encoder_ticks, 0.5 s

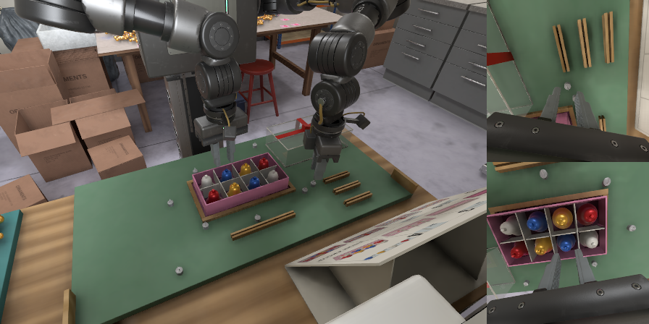R joints 106 8 -110 106 -68 11 1, 470 -61 105, 0 1 -100, 11 -99 -1, 26. L joints 101 16 -114 87 -70 12 48, 566 152 74, 0 0 -100, 92 -40 0, 26. Torso joints 688. Base. Camera 963 -211 540, -70 29 -66, 38 93 0
3257,2140,791,3256,1275,2168,2056,26,3196,2228,753,3040,1251,2180,2589,26,688,0,0,2048

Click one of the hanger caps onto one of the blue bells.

3236,2229,770,3471,1286,2063,2162,26,3196,2229,753,3040,1252,2179,2589,26,688,0,0,2048
